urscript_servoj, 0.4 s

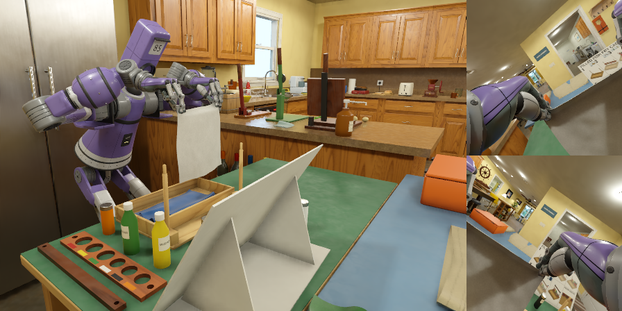R joints 123 68 -62 117 50 -67 51, 602 -267 314, 54 0 -84, 84 1 54, 0, tips 14 41 126, 25 49 125, 7 51 127, -10 43 56. L joints 123 9 -64 102 22 -102 67, 601 -56 314, 54 0 -84, -84 -1 -54, 0, tips 15 -41 126, 24 -50 126, 8 -49 127, -10 -43 56. Torso joints 321. Base. Camera 1224 -1012 424, -48 84 -26, 86 50 1
servoj([2.1491, 1.1816, -1.0864, 2.0419, 0.8729, -1.1697, 0.8883]) # right
rq_move(255) # right
set_thumb([0.014, 0.041, 0.126]) # right
set_index([0.025, 0.049, 0.125]) # right
set_middle([0.007, 0.051, 0.127]) # right
set_ring([-0.010, 0.043, 0.056]) # right
servoj([2.1508, 0.1656, -1.1190, 1.7857, 0.3879, -1.7835, 1.1754]) # left
rq_move(255) # left
set_thumb([0.015, -0.041, 0.126]) # left
set_index([0.024, -0.050, 0.126]) # left
set_middle([0.008, -0.049, 0.127]) # left
set_ring([-0.010, -0.043, 0.056]) # left
set_torso([0.321])
set_base([0.000, 0.000, 0.0000])

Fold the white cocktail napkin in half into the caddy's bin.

servoj([2.1498, 1.1825, -1.0854, 2.0442, 0.8741, -1.1704, 0.8880]) # right
set_thumb([0.016, 0.058, 0.120]) # right
set_index([0.022, 0.042, 0.122]) # right
set_middle([0.006, 0.042, 0.122]) # right
set_ring([-0.010, 0.042, 0.056]) # right
servoj([2.1511, 0.1676, -1.1186, 1.7903, 0.3878, -1.7871, 1.1758]) # left
set_thumb([0.016, -0.058, 0.120]) # left
set_index([0.022, -0.042, 0.122]) # left
set_middle([0.006, -0.040, 0.122]) # left
set_base([0.001, -0.052, -0.1110])
